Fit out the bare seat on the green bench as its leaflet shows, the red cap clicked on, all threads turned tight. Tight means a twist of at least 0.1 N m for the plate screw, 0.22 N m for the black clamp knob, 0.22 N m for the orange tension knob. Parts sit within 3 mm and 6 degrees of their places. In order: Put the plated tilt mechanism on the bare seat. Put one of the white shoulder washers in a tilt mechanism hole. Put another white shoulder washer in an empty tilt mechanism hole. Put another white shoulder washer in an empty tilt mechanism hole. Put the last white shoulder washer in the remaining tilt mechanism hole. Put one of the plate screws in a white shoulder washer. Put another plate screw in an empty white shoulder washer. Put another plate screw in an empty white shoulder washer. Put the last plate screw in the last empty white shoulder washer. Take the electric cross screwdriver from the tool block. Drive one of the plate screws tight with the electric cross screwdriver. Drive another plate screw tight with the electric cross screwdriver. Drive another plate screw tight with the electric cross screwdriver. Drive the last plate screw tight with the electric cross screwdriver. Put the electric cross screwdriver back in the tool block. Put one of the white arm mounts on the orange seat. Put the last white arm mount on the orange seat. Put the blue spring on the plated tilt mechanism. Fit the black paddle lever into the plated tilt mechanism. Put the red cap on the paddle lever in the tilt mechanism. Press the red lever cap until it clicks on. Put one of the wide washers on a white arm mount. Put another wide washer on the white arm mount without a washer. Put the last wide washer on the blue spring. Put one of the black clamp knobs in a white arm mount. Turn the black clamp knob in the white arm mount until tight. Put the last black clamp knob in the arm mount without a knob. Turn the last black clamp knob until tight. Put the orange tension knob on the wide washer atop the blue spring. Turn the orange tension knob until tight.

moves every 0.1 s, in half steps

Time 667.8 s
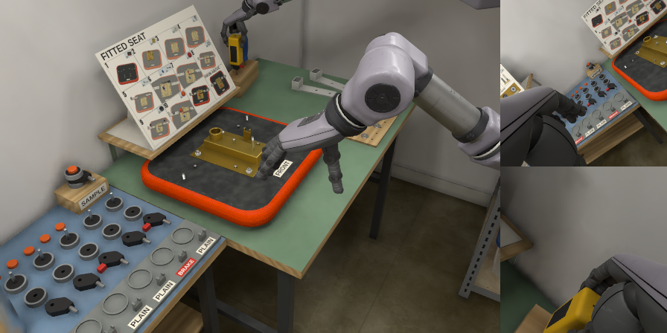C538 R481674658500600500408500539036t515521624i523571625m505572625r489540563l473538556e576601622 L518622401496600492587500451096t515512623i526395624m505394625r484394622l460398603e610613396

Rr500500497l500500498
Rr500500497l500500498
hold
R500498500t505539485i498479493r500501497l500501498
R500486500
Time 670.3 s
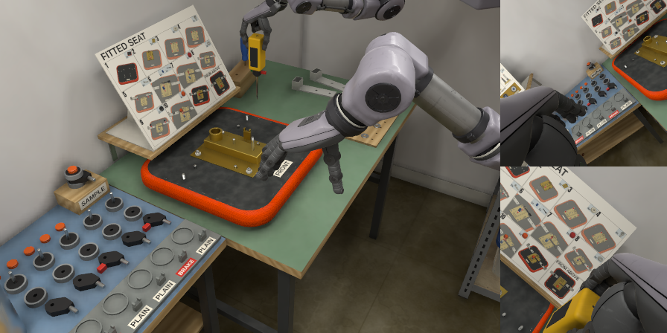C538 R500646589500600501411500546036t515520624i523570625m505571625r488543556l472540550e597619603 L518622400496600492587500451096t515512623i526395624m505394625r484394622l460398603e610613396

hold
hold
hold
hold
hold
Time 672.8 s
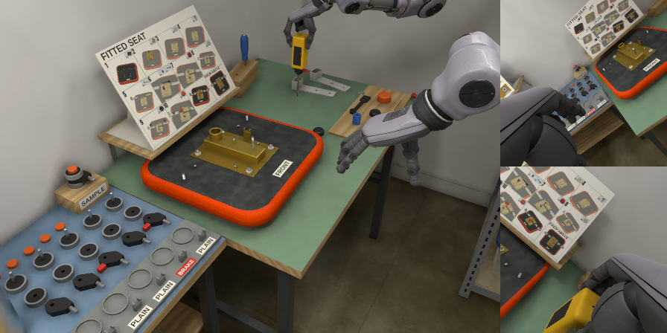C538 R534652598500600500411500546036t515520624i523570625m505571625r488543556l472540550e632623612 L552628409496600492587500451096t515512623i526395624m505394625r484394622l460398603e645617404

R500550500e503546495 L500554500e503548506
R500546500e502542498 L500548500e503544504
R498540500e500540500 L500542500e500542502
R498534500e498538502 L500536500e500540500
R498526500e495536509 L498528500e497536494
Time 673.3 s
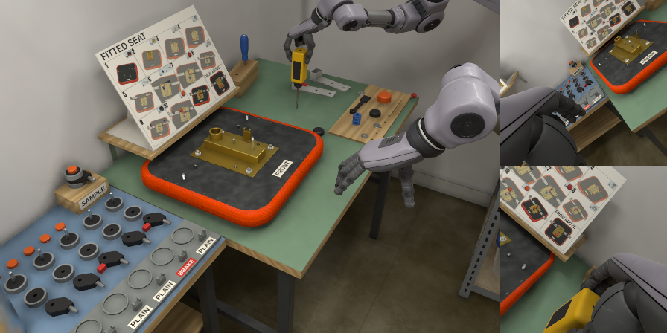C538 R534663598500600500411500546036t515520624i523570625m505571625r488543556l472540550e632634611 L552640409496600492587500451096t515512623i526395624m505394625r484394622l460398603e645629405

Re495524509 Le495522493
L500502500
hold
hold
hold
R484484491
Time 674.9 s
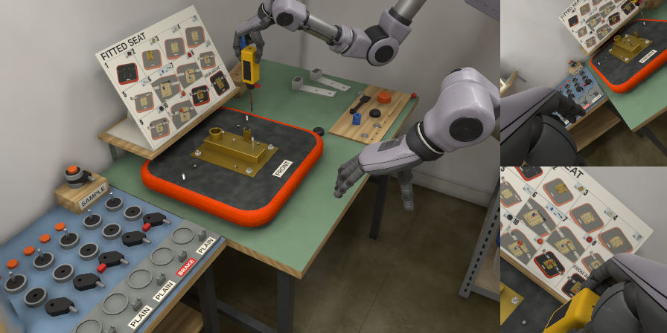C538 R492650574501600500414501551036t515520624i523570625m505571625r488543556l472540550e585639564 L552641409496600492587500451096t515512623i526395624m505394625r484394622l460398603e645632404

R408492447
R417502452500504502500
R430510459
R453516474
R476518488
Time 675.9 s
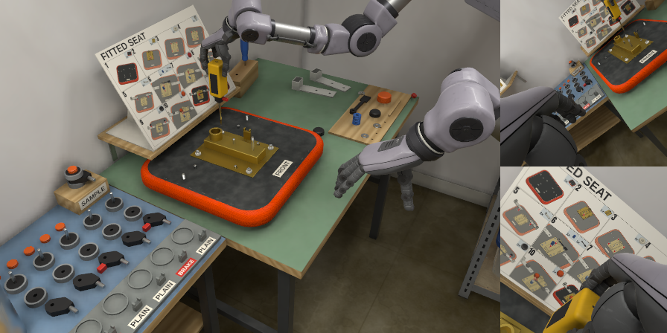C538 R470653562500600500415500553036t515520624i523570625m505571625r488543556l472540550e570626553 L552641409496600492587500451096t515512623i526395624m505394625r484394622l460398603e645632404

hold
R500498500
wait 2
R498498500
hold
R498496500
R498496502
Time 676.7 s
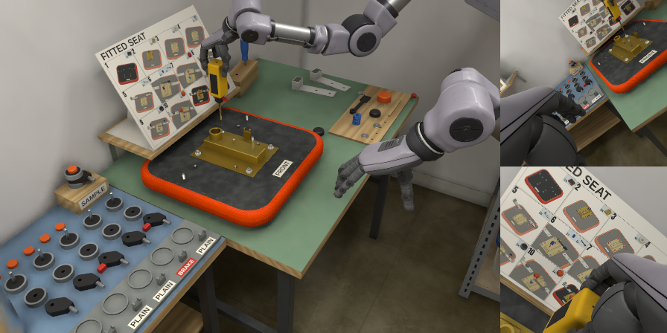C538 R470653561500600500416500554036t515520624i523570625m505571625r488543556l472540550e570626553 L552641409496600492587500451096t515512623i526395624m505394625r484394622l460398603e645632404

hold
hold
R497502496
R497506494
R497510496t504540485
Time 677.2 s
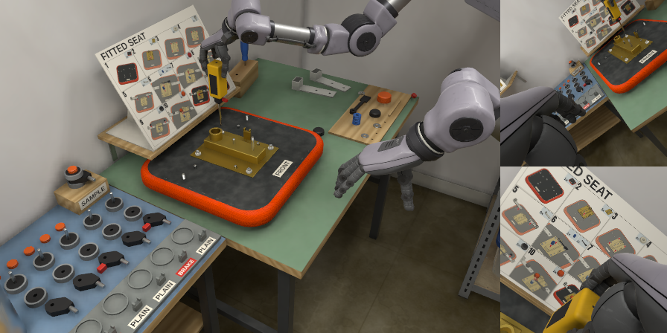C538 R470654561500600500416500554036t515520624i523570625m505571625r488543556l472540550e570626553 L552641409496600492587500451096t515512623i526395624m505394625r484394622l460398603e645632404

R498510498
R498510500
R498506500
R500504500
R500502500
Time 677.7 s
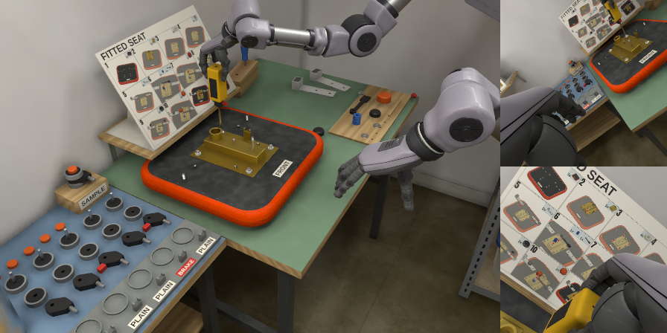C538 R470657561500600500416500554036t515520624i523570625m505571625r488543556l472540550e570626553 L552641409496600492587500451096t515512623i526395624m505394625r484394622l460398603e645632404

R500504500
R498506500
R500508500
R502510500
hold
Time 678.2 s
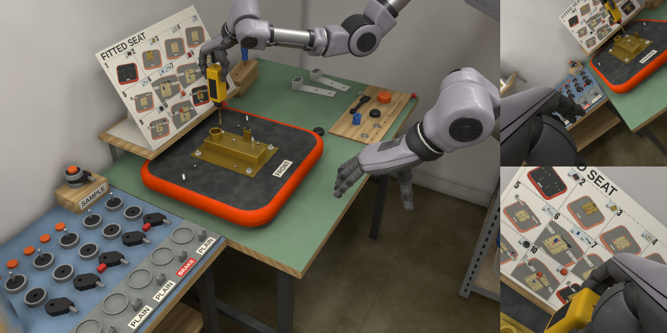C538 R469657561500600500416500554036t514520624i523570625m505571625r488543556l472540550e570626553 L552641409496600492587500451096t515512623i526395624m505394625r484394622l460398603e645632404

hold
hold
hold
hold
hold
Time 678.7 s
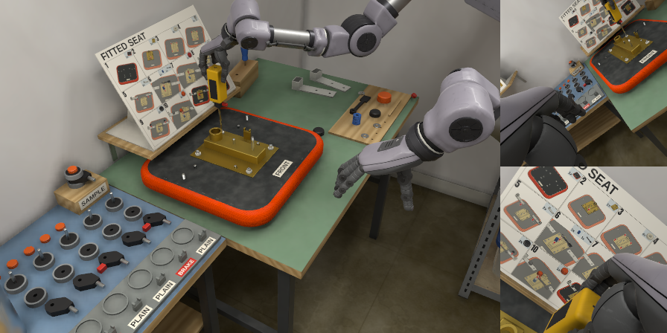C538 R469658561500600500416500554036t514520624i523570625m505571625r488543556l472540550e570626553 L552641409496600492587500451096t515512623i526395624m505394625r484394622l460398603e645632404

R502506500
hold
hold
R502508502
hold
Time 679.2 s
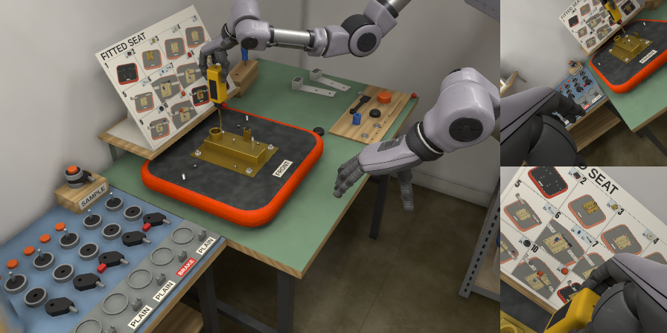C538 R469658561500600500416500554036t514520624i523570625m505571625r488543556l472540550e570626553 L552641409496600492587500451096t515512623i526395624m505394625r484394622l460398603e645632404

hold
hold
hold
R502508500
hold
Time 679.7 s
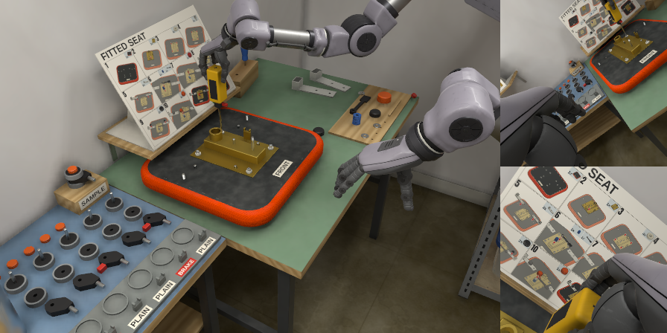C538 R469658561500600500416500554036t514520624i523570625m505571625r488543556l472540550e570626553 L552641409496600492587500451096t515512623i526395624m505394625r484394622l460398603e645632404

hold
Rt506540485
hold
hold
hold
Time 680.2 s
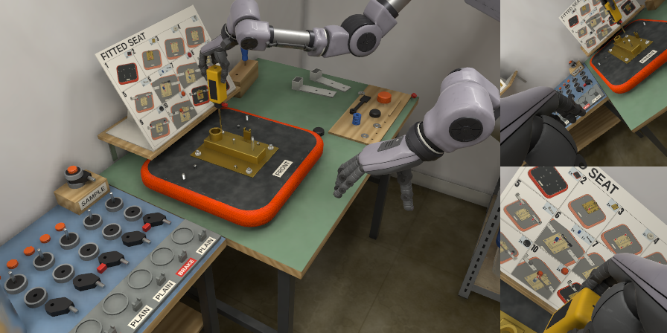C538 R469658561500600500416500554036t515520624i523570625m505571625r488543556l472540550e570626553 L552641409496600492587500451096t515512623i526395624m505394625r484394622l460398603e645632404

R504510499
hold
hold
hold
hold
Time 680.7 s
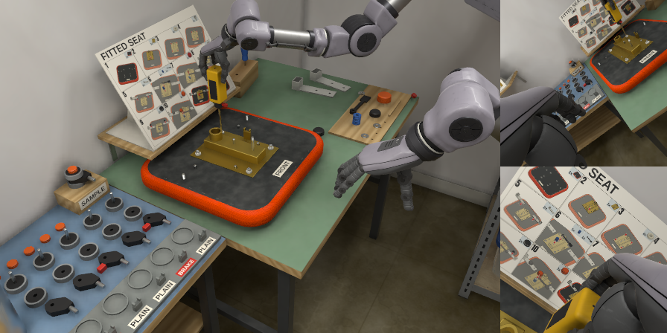C538 R469658561500600500416500554036t515520624i523570625m505571625r488543556l472540550e570626553 L552641409496600492587500451096t515512623i526395624m505394625r484394622l460398603e645632404

R502510502
hold
hold
hold
R504510499
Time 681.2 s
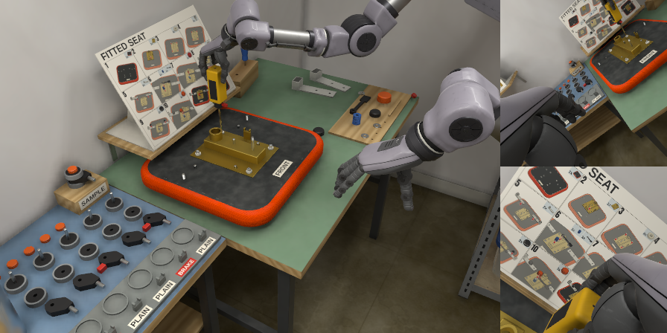C538 R469658561500600500416500554036t515520624i523570625m505571625r488543556l472540550e570626553 L552641409496600492587500451096t515512623i526395624m505394625r484394622l460398603e645632404

hold
hold
hold
hold
hold
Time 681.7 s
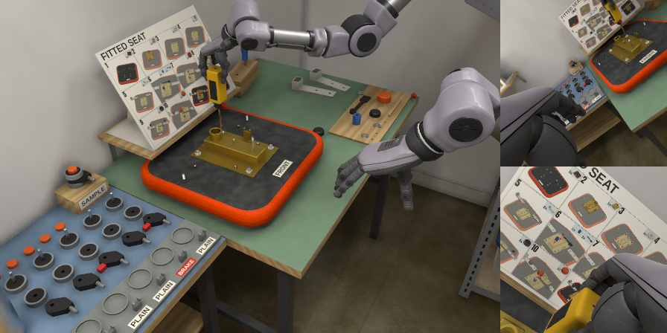C538 R469658561500600500416500554036t515520624i523570625m505571625r488543556l472540550e570626553 L552641409496600492587500451096t515512623i526395624m505394625r484394622l460398603e645632404

hold
hold
R502510502
hold
hold
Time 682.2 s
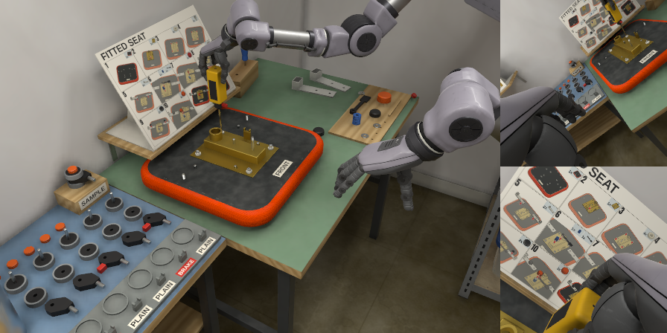C538 R469658561500600500416500554036t515520624i523570625m505571625r488543556l472540550e570626553 L552641409496600492587500451096t515512623i526395624m505394625r484394622l460398603e645632404

R504510499
hold
hold
hold
hold
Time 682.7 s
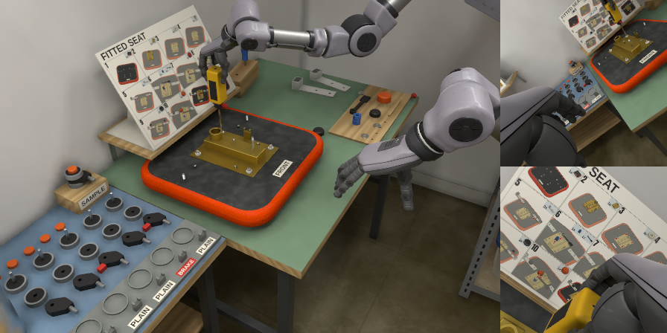C538 R469658561500600500416500554036t515520624i523570625m505571625r488543556l472540550e570626553 L552641409496600492587500451096t515512623i526395624m505394625r484394622l460398603e645632404

hold
hold
hold
hold
hold
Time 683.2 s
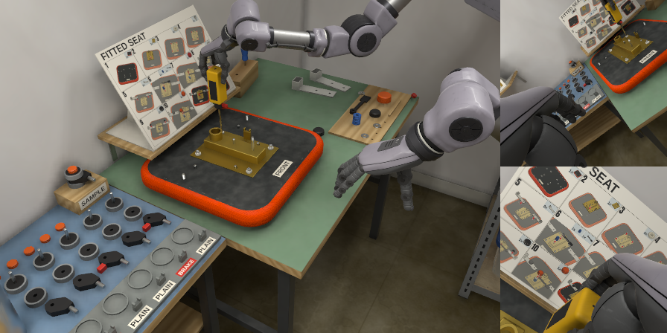C538 R469659561500600500416500554036t515520624i523570625m505571625r488543556l472540550e570626553 L552641409496600492587500451096t515512623i526395624m505394625r484394622l460398603e645632404

hold
hold
hold
hold
hold
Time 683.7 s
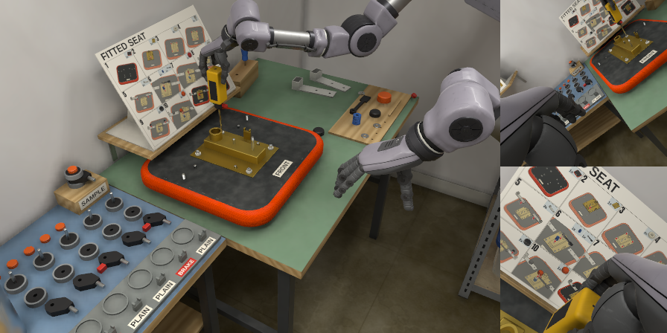C538 R469659561500600500416500554036t515520624i523570625m505571625r488543556l472540550e570626553 L552641409496600492587500451096t515512623i526395624m505394625r484394622l460398603e645632404

hold
hold
hold
Rt507540485m500481493
hold
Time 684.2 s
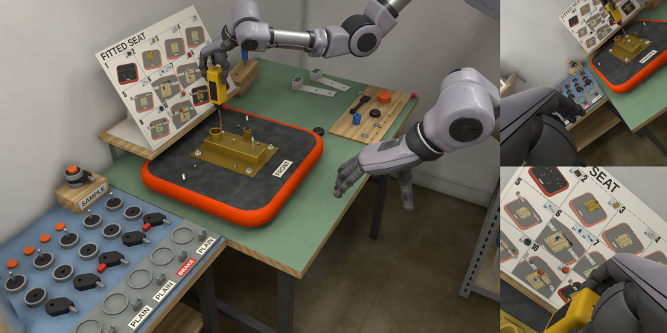C538 R469659561500600500416500554036t515520624i523570625m505571625r488543556l472540550e570626553 L552641409496600492587500451096t515512623i526395624m505394625r484394622l460398603e645632404

R502508500
hold
hold
hold
Rt504540485
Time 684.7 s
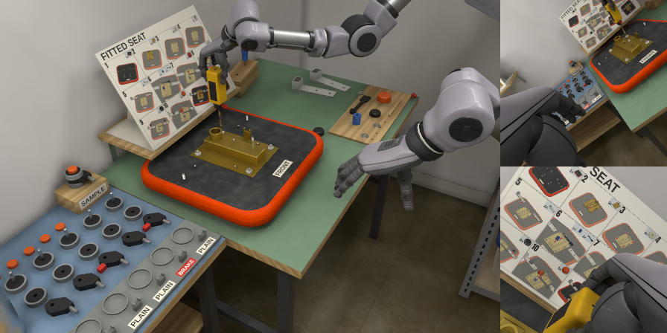C538 R469659561500600500416500554036t516520624i523571625m505570625r488543556l472540550e570626553 L552641409496600492587500451096t515512623i526395624m505394625r484394622l460398603e645632404

hold
hold
hold
R504508501
Rt511539486m500478492
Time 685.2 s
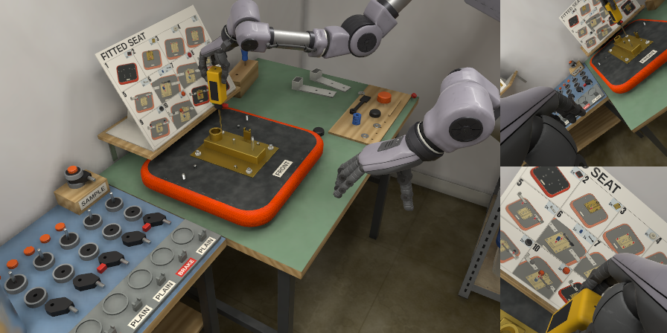C538 R469659561500600500415500553035t510521624i523570625m505572626r488543556l472540550e570626553 L552641409496600492587500451096t515512623i526395624m505394625r484394622l460398603e645632404

hold
hold
Rt514539485m500478491
hold
hold
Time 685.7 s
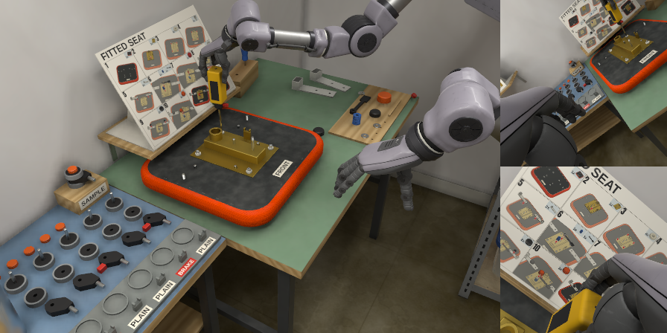C538 R469659561500600500415500552036t510520624i522569625m505572626r488543556l472540550e570627553 L552641409496600492587500451096t515512623i526395624m505394625r484394622l460398603e645632404

R502504502
R504502501t516540485
R502500502
R502498500500500500500
R502498498500494500500 L500500500
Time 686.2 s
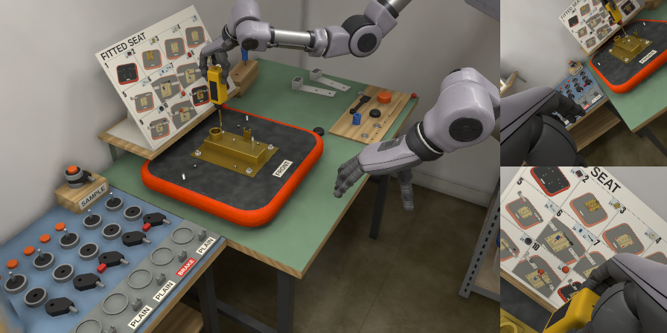C538 R470659561500600500414500552036t517520624i523570625m505570625r488543556l472540550e570627553 L552641409496600492587500451096t515512623i526395624m505394625r484394622l460398603e645632404

R500498498500490500500t507540485i498479493m500481493
R498496500500488502500
R500496500500488502500
R500496500500488500500t502541485m500484493
R498494500500490500500
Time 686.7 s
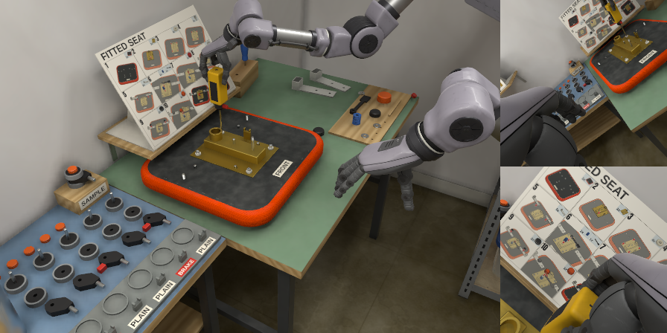C538 R470659561500600500409500541035t521519625i523570625m505568625r488543556l472540550e572628555 L552641409496600492587500451096t515512623i526395624m505394625r484394622l460398603e644632404

R498494500500492500500
R500494500500494500500t500541485
R500492500
R498486500
R498476500
